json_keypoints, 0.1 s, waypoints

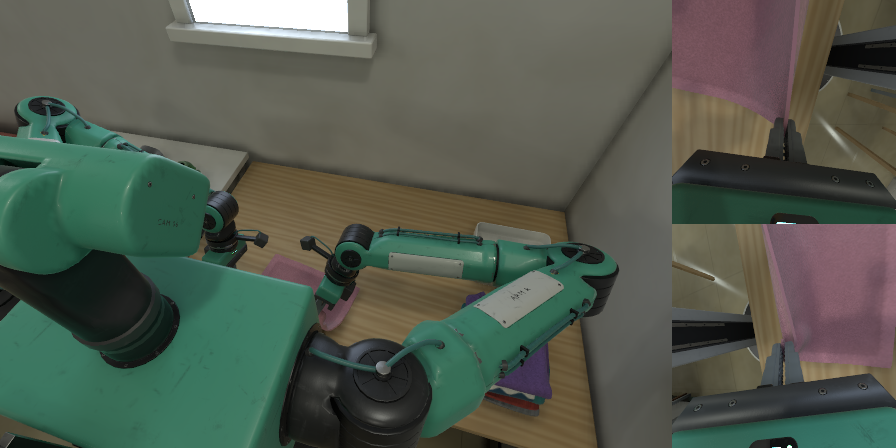R 304 -73 126, -29 37 -88, 95 -1 -32, 4. L 306 147 127, -31 -4 -95, -95 1 31, 3. Base. Camera -28 -255 871, 60 22 -77, 28 -96 -5
{"right": {"points": [338.8, -117.4, 231.6, 292.3, -72.7, 129.6, 315.4, -73.1, 121.8]}, "left": {"points": [343.3, 151.9, 241.2, 294.6, 147.5, 131.0, 316.5, 147.4, 123.8]}, "base": [0.0, 0.0, 0.000]}

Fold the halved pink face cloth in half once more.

{"right": {"points": [361.0, -121.6, 228.0, 314.6, -77.4, 126.1, 333.4, -78.0, 119.2]}, "left": {"points": [377.7, 145.9, 235.3, 324.8, 143.9, 127.2, 343.7, 142.9, 119.8]}, "base": [-0.5, 0.2, 0.000]}
